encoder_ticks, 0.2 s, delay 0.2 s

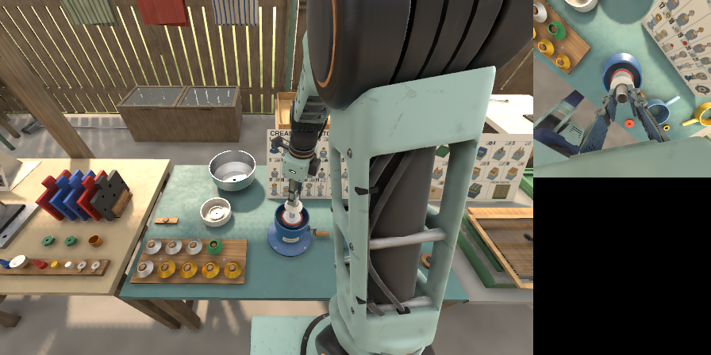R joints -35 17 -32 121 13 45 -65, 421 49 234, 0 0 -100, 87 -49 0, 24. Torso joints 421. Base. Camera 0 135 766, 69 0 -73, 0 -100 0
1649,2243,1688,3427,2193,2555,1303,24,421,0,0,2048

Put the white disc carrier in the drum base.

1666,2312,1702,3451,2264,2478,1241,15,422,0,0,2048
